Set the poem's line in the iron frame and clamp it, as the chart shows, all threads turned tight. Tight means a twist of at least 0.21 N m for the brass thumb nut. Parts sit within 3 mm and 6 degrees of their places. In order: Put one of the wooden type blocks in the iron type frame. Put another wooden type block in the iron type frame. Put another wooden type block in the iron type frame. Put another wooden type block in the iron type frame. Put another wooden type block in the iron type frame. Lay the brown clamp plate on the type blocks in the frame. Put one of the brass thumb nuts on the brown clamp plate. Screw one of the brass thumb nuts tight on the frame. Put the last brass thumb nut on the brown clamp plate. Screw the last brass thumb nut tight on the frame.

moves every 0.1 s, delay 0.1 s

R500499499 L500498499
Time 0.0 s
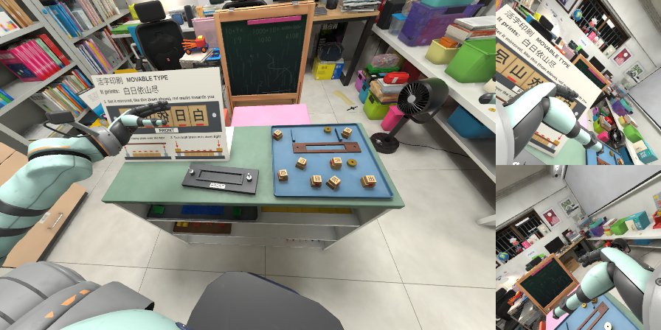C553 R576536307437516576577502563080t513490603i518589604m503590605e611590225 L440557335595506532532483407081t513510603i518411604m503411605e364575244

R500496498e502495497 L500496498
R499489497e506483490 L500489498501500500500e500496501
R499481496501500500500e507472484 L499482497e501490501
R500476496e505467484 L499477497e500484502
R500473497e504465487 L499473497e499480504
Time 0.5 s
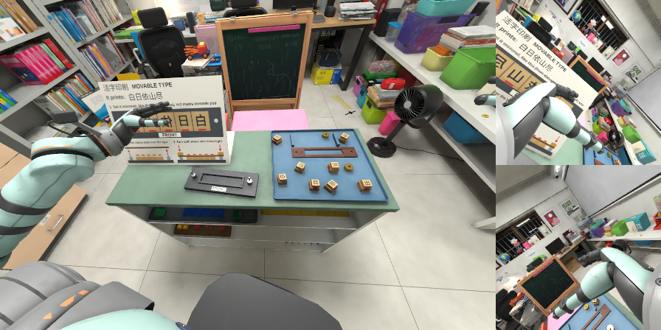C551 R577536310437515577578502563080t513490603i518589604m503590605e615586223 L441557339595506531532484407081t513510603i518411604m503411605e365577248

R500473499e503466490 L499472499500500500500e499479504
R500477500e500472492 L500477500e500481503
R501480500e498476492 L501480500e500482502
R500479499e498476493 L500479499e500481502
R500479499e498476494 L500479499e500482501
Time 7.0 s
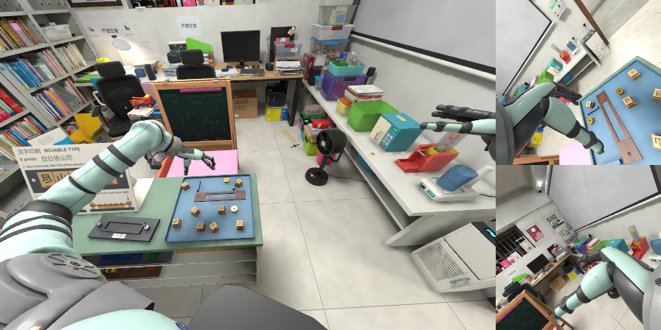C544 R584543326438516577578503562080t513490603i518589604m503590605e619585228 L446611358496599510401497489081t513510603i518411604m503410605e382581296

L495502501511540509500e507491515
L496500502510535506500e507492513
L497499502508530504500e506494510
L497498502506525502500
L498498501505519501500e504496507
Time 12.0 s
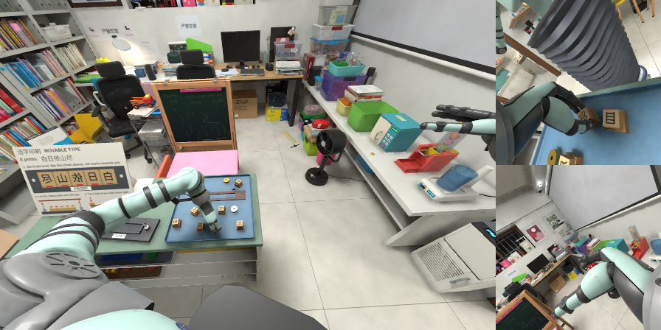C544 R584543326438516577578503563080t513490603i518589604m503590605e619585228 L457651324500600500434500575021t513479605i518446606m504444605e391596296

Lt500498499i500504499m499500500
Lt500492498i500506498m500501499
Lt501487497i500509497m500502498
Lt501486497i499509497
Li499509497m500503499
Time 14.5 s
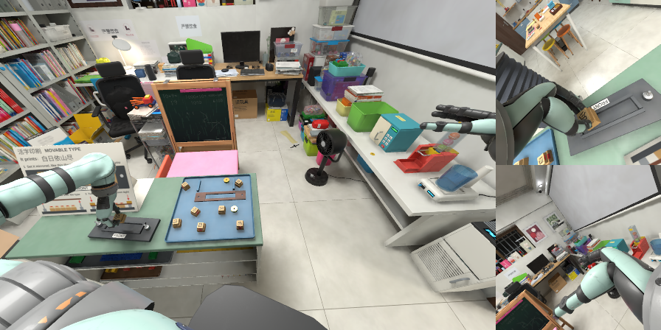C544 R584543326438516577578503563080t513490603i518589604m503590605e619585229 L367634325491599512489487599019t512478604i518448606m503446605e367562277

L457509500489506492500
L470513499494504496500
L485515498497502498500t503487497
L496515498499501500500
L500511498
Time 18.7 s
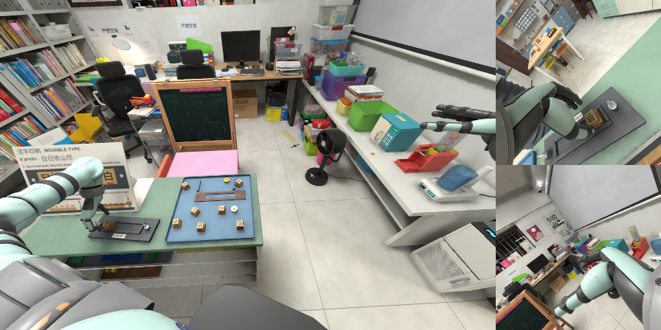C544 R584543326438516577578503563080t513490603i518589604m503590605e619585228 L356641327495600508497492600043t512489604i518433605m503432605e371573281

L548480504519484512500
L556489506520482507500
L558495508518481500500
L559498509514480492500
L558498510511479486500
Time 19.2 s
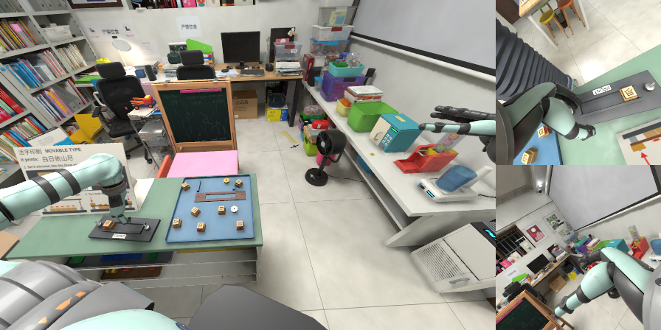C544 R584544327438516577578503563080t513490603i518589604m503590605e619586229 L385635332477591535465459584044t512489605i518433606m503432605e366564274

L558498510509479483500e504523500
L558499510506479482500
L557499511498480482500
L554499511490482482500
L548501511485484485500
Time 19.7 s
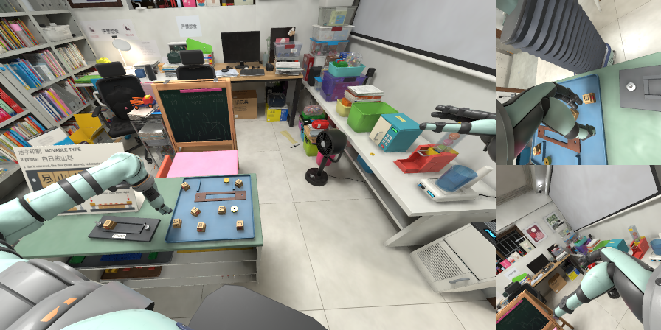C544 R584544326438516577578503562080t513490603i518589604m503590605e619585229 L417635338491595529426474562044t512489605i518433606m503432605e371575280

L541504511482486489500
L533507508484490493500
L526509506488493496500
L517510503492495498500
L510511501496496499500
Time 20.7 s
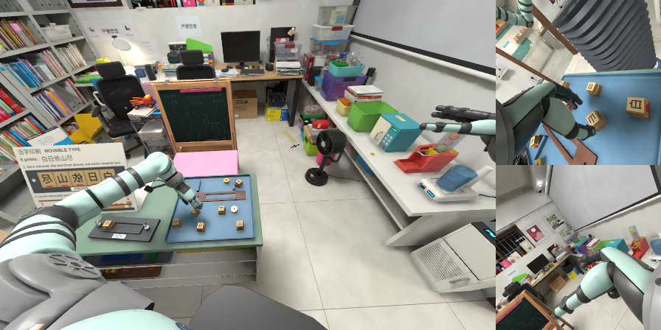C544 R584544326438516577578503563080t513490603i518589604m503590605e619585228 L435644341500600500412500548044t512489605i518433606m503432605e382586293

L500499499
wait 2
L500503499t500494500i500505500m500505500
L499508499
L499511499i500505500m500505500
L500512499500500499500t500495500i500506500m500505500
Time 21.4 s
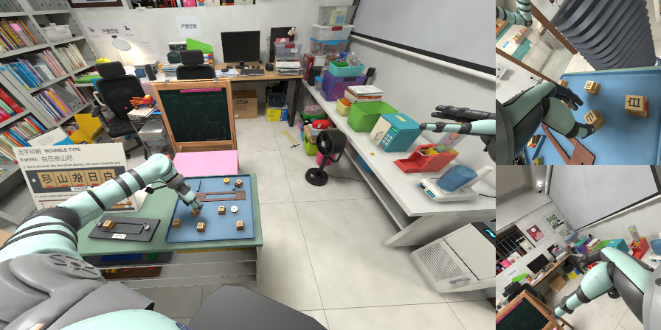C544 R584544326438516577578503563080t513490603i518589604m503590605e619585228 L435647342500600500412500548037t512485605i518436606m503436605e383587293

L500509499t500495500i500506500m500505500
L500506499i500506500m500505500
L500503499t500495500i500506500m500505500
Lt500495500i500506500m500505500
L500499499t500495500i500506500m500505500
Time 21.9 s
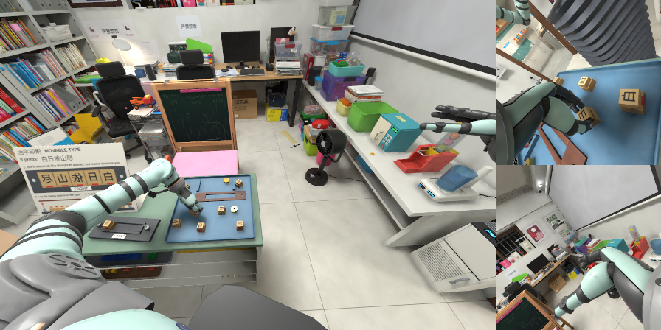C544 R584544326438516577578503563080t513490603i518589604m503590605e619585228 L435652341501600500413501548022t513479605i518445606m503444605e385590292

Lt500498499i500503499m501500500
Lt501493498i500505498m500501499
Lt501488496i500508497m500502498
L500498499t501486496m500503498
L500493499i499509497m500504499
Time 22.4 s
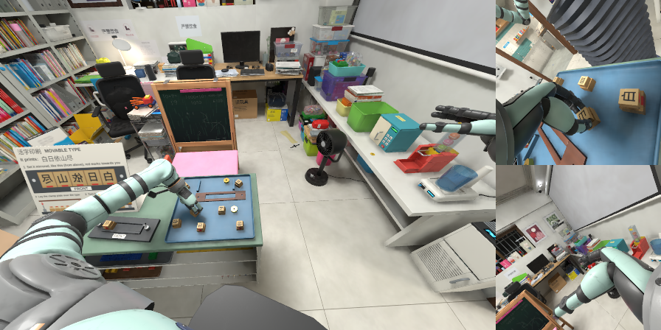C544 R584544326438516577578503563080t513490603i518589604m503590605e619585228 L435652341501600500412501548019t513477604i518447606m503445605e385590292

L499485499
L497474498504503501500
L492467496509507502500t502487497
L478469491517511504500e477478480
L464475487523515507500e472477466
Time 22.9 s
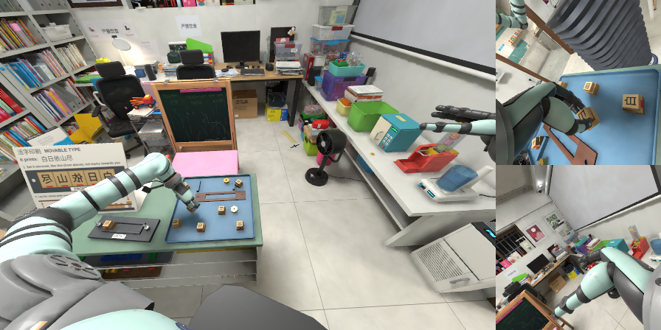C544 R584544326438516577578503563080t513490603i518589604m503590605e619585228 L431640341499599511416493554019t513477604i517447605m503445605e377581287

L455483486521518512500
L450491486514520516500
L448497487505521517500
L446499488497522517500
L445499489493522517500
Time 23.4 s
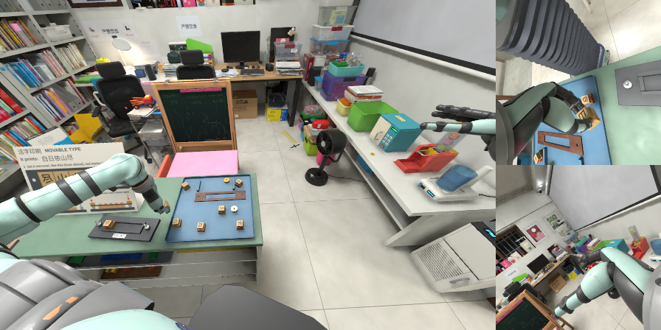C544 R584543326438516577578502563080t513490603i518589604m503590605e619585229 L408634336487591539442461572019t513477605i517447605m503445605e368570276

L444499488491521515500
L445499488485520509500e500489504
L446499489479519502500
L451501491477517495500
L457504493479514490500
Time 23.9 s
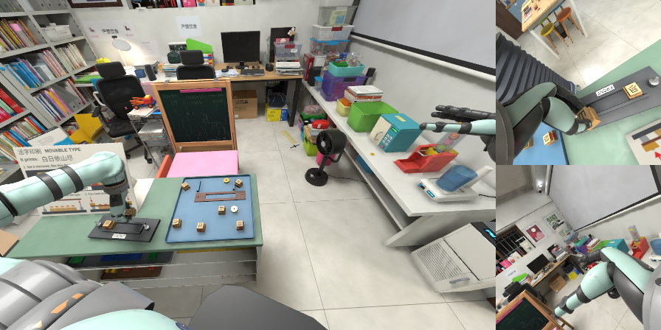C544 R584544326438516577578503563080t513490603i518589604m503590605e619585229 L375635329486597520486478596019t513477605i517447605m503445605e368562279

L465507495484510491500
L474511495490508494500
L485513495495505497500
L494512496498503499500
L498509497
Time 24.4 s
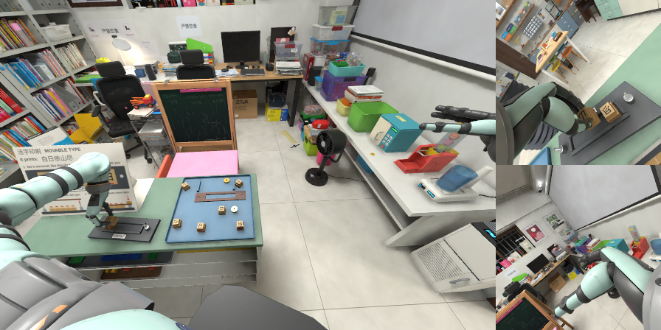C544 R584544326438516577578503563080t513490603i518589604m503590605e619585228 L362640326501600500499500600019t513477605i517447605m503445605e371569283

L500505499
hold
L501499499
hold
Lt500487497
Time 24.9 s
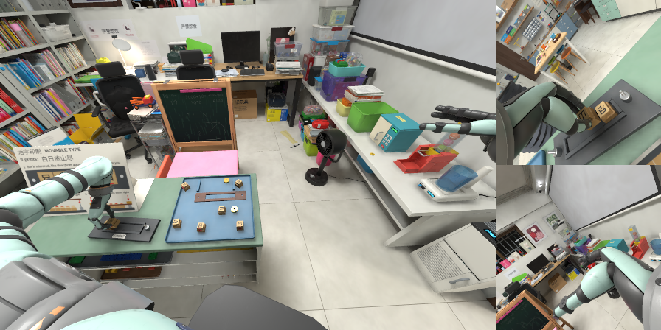C544 R584544326438516577578503563080t513490603i518589604m503590605e619585228 L361643326500600499501501600019t513477605i517447605m503445605e372572284

hold
hold
L500499499500501500500
L501500498500502499500
L501501498500502499500
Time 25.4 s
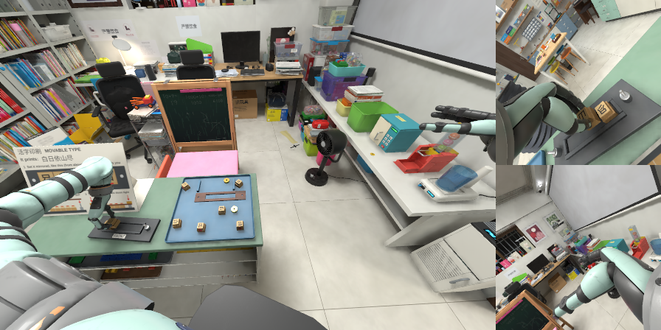C544 R584544326438516577578503563080t513490603i518589604m503590605e619585229 L361643326500600499501501600019t512477605i517447605m503445605e372572284

L500503498
L500504499
L500504499
L499503499
L499503499
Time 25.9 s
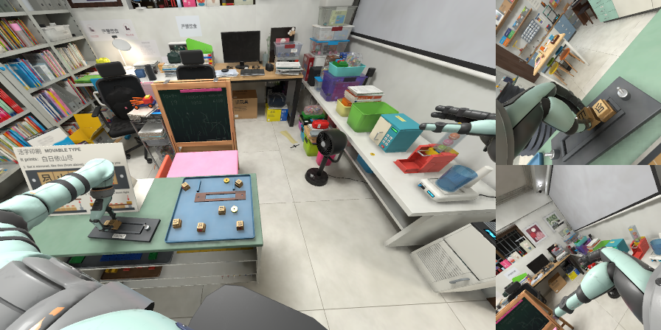C544 R584544326438516577578503563080t513490603i518589604m503590605e619585229 L361646326502600499503501600019t512477605i517447605m503445605e373575284

L500504499
L501504499
L500503499
L499503499
L499502499
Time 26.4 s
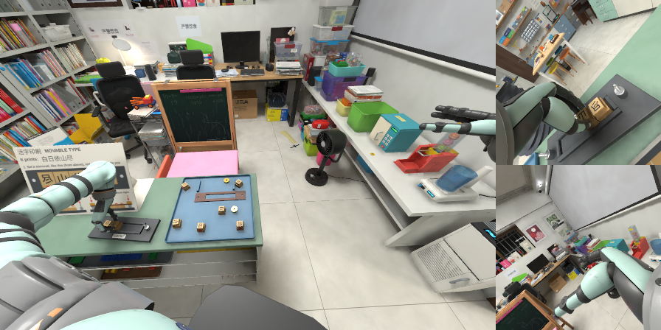C544 R584544326438516577578503563080t513490603i518589604m503590605e619585228 L361649326501600499503501600019t512477605i517447605m503445605e373577284

L499501498
L499501498
hold
hold
Lt502489497i500506498m500502499
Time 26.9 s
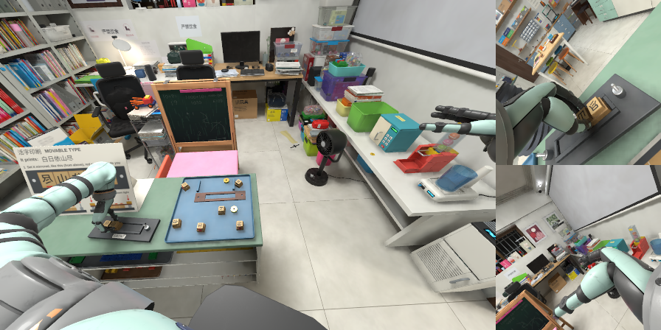C544 R584544326438516577578503563080t513490603i518589604m503590605e619585229 L360649326501600500503500600019t512478605i517447605m503446605e373578284

L499501498t501496499i500502499m500501499
Lt500501500i500499500m500499500
Lt500501500i500499500
L500499499t500501500i500498500m500498500
L500497499t500502500i500497500m500497500
Lt500504500i500494500m500494500
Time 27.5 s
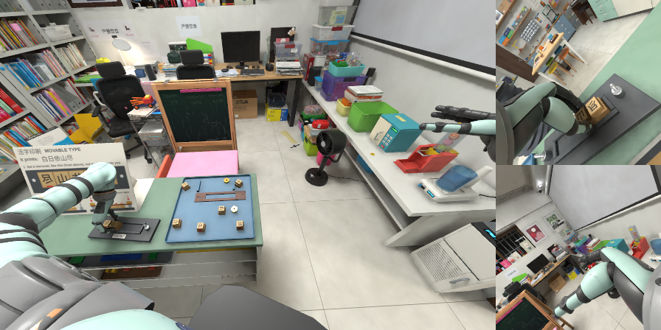C544 R584544326438516577578503563080t513490603i518589604m503590605e619585228 L360650326501600499503501600022t512480605i517446605m503444605e374578284

Lt501506499i500492500m500493500
hold
Lt501502500m500497501
L500497499t500498500i500501500m500501500
L501491499m500502500
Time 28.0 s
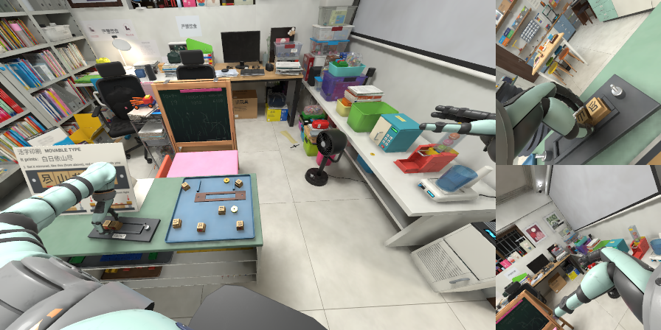C544 R584544326438516577578503563080t513490603i518589604m503590605e619585229 L360650326501600499503501600036t512485604i517437605m503436605e374577284

L502484500501498500500t500498500
L506474505502491502500
L513467511504483503500
L524472521509475505500
L533481529513470506500
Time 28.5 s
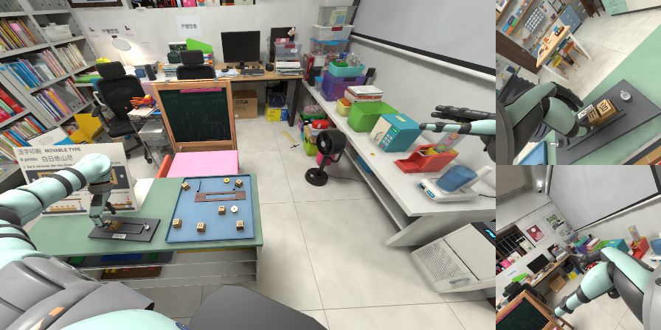C544 R584544326438516577578503563080t513490603i518589604m503590605e619585229 L364638330497600505485495599032t513483604i517439605m503439605e371567285

L536489532517467503500
L535494532520466501500e498506495
L534497531520466497500e497509489
L533498530520466493500e497511487
L532499529519465488500
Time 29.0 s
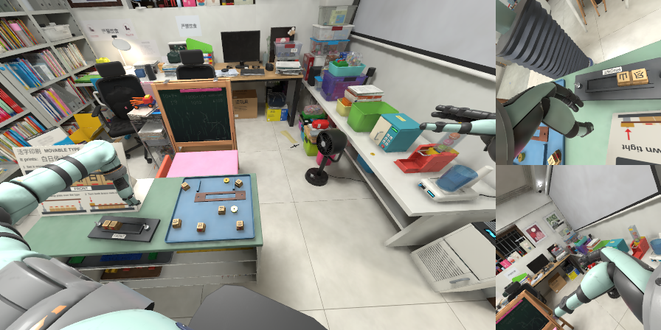C544 R584543326438516577578503563080t513490603i518589604m503590605e619585228 L381634347483595528436468570032t513483604i517439605m503439605e370567283

L531498530516465485500
L530498530513465482500
L529499530511465480500
L529499529509465479500
L530498528508465479500
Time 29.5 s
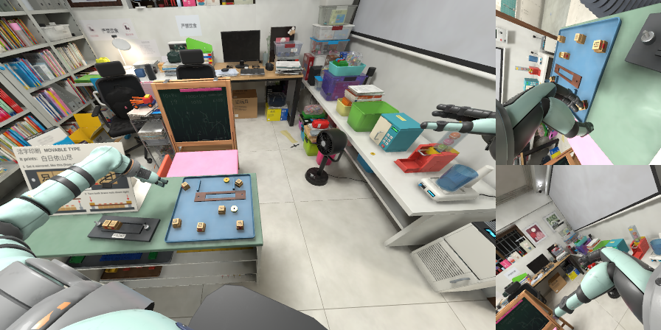C544 R584543326438516577578503563080t513490603i518589604m503590605e619585229 L399634366486590541401485498032t513483604i517439605m503439605e373580279

L532498526508464479500
L533499523507464479500
L536499519506465479500e515528498
L539498516506466478500e529547495
L541497513505466477500e549565491
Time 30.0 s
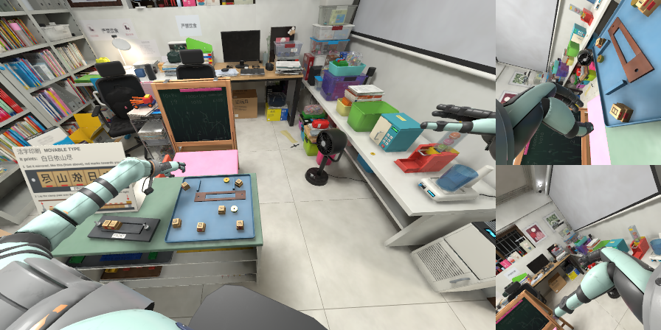C544 R584543326438516577578503563080t513490603i518589604m503590605e619585229 L415635378491590543421520442032t513483604i517439605m503439605e377590279

L542497509504465478500e571573490
L542497505501464479500
L543498501496464480500
L545498499491464482500e596529507
L546498497487465484500e580510516
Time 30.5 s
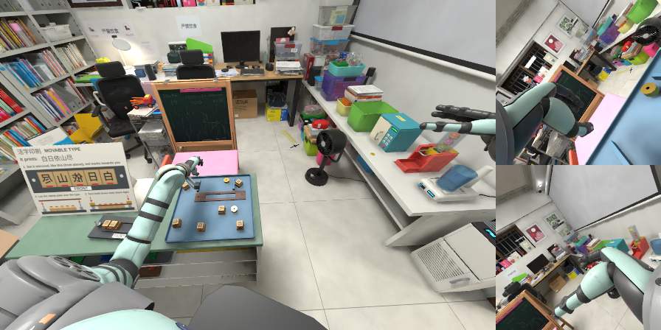C544 R584544326438516577578503562080t513490603i518589604m503590605e619585229 L438634383501591541486541410032t513483604i517439605m503439605e415623276

L547499497484465488500e564496525
L547499497482466492500e556487532
L546500497483468495500e552481534
L544502497484471498500e548477531
L538505497488477500500e540477524
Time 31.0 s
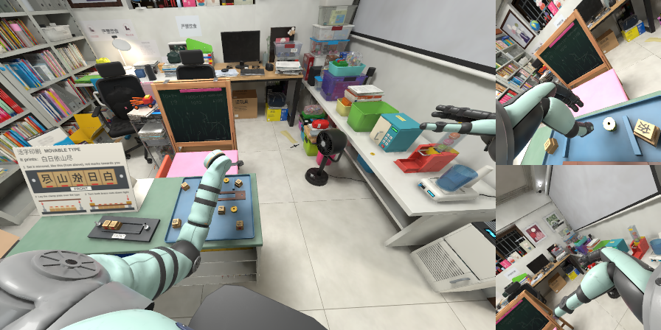C544 R584544326438516577578503562080t513490603i518589604m503590605e619585229 L463635381503599514551511415032t513483604i517439605m503439605e450621289

L530507497492483501500e528480518
L520510497495488501500e515486513
L512512497497491501500e506491510
L505511498499494501500
L501509499500496500500
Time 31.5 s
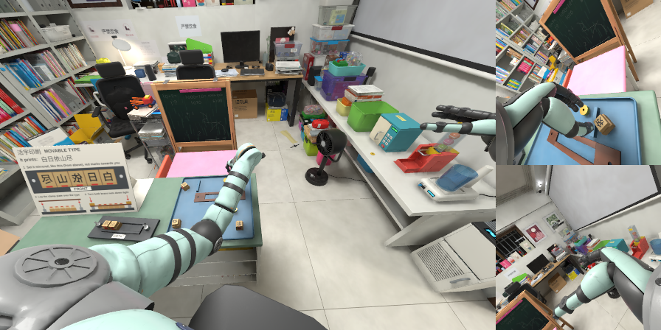C544 R584544326438516577578503563080t513490603i518589604m503590605e618585228 L477641379500600500575500434032t513483604i517439605m503439605e462612297

L500506500
L499503500
hold
L499499499
hold
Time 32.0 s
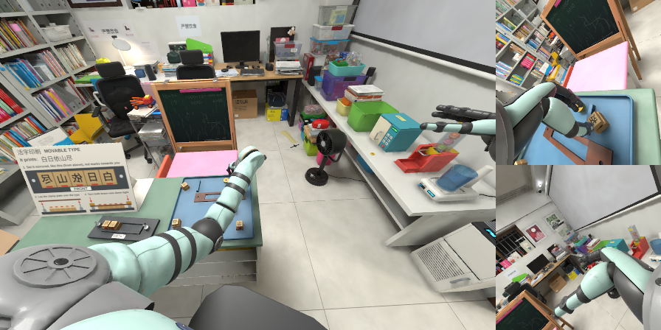C544 R584544326438516577578503563080t513490603i518589604m503590605e619585228 L478644379500600500578500437032t513483604i517439605m503439605e463612298

hold
hold
hold
L498499499
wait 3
L501503499499499500500
L502508499499498499500
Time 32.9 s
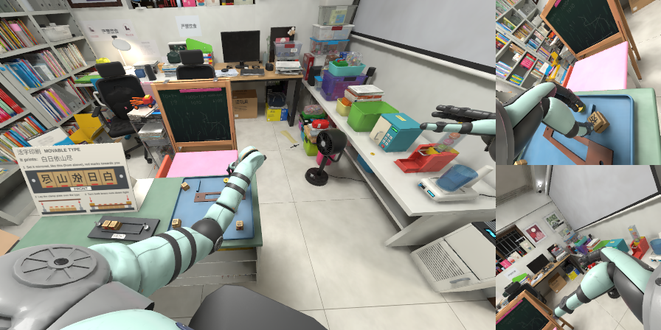C544 R584544326438516577578503563080t513490603i518589604m503590605e619585228 L478645379500600500578500437032t513483604i517439605m503439605e463612298

L502510499
L501511499
L500510499
L499506499
L499503499
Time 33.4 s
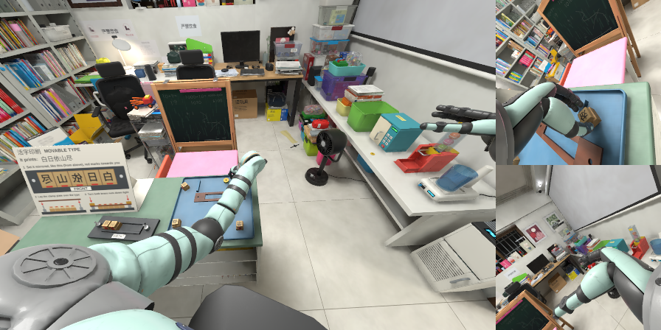C544 R584544326438516577578503563080t513490603i518589604m503590605e619585228 L479651379500600499579499438032t513483604i517439605m503439605e463612298

L499501499
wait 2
Lt500498500i500502500m500502500
Lt500496500i500504500m500504500
Lt500496500i500504500m500504500
Lt500496500i500504500m500504500
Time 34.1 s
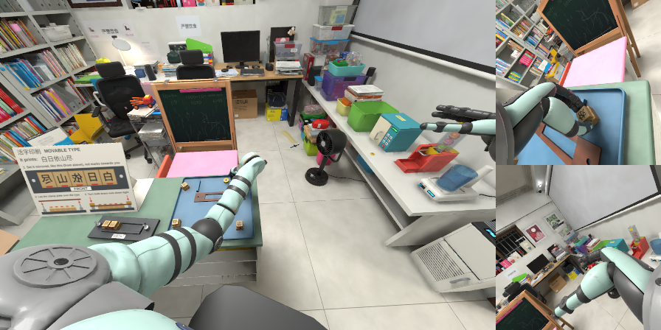C544 R584544326438516577578503563080t513490603i518589604m503590605e619585228 L479652379500600499579499438026t513480604i517442605m503442605e462612298

Lt500496500i500504500m500504500
Lt500496500i500504500m500504500
Lt500501500m500504500
Lt500497499i500502499m501500500
Lt501492498i500504499m501501499
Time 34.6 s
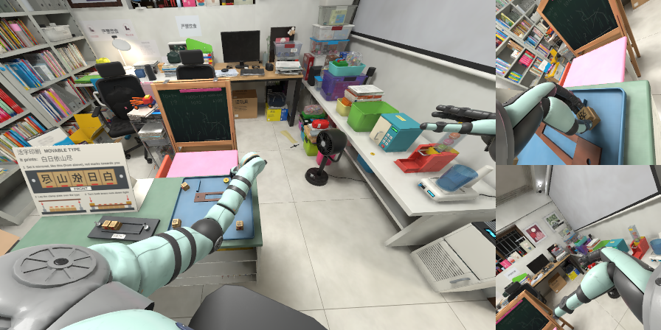C544 R584544326438516577578503563080t513490603i518589604m503590605e619585228 L479652379500600499579499438021t513479605i517446605m503446605e462612298

Lt501486497i500506498m500502499
hold
Li500508498m500504499
Lm500505498
hold
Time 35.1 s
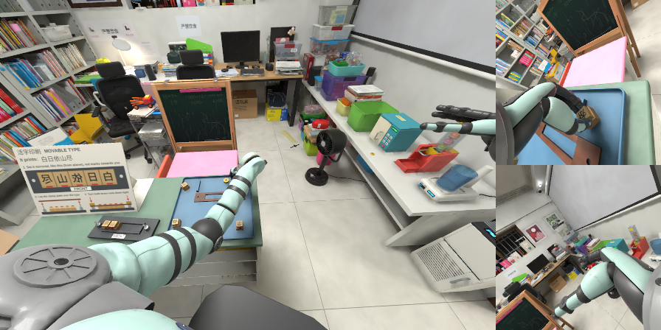C544 R584544326438516577578503563080t513490603i518589604m503590605e619585228 L479652379500600499579499438019t513476604i518445605m503445605e462612298

hold
L499492499
L498484499501502500500
L496474498502513500500
L491468496503525500500e469514495
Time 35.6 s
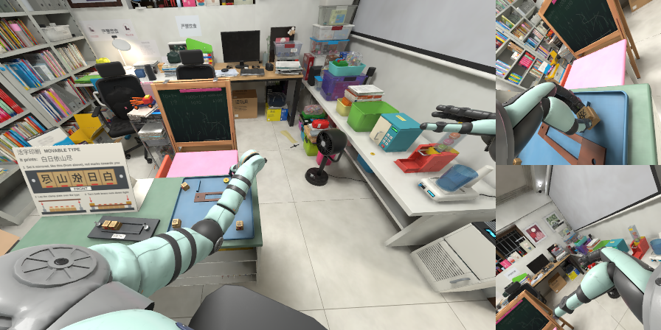C544 R584544326438516577578503563080t513490603i518589604m503590605e619585228 L479647379501600500576500435019t513477604i518446605m503445605e463612297

L482470493505533500500e440516497
L476478488506539500500e428514492
L473486485506541501500
L473491485507542502500
L474494486507542504500
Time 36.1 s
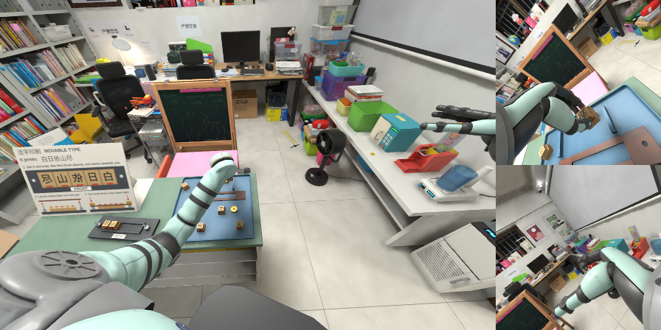C544 R584544326438516577578503563080t513490603i518589604m503590605e619585228 L467635373502599512510512401019t513477604i518446605m503445605e424619290

L475496486507542505500
L475498487507542506500
L475498487507541507500
L475498488506541508500
L476499488504541509500
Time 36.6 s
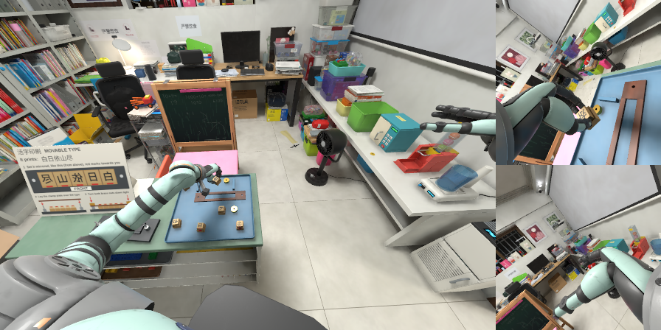C544 R584544326438516577578503563080t513490603i518589604m503590605e619585229 L455634367502597524435519427019t513477604i518446605m503445605e389602286

L476499489503541510500e467450509
L476498490503541511500e480461509
L477498490502540512500e491473510
L477497489500540512500e498482511
L477497488499541512500
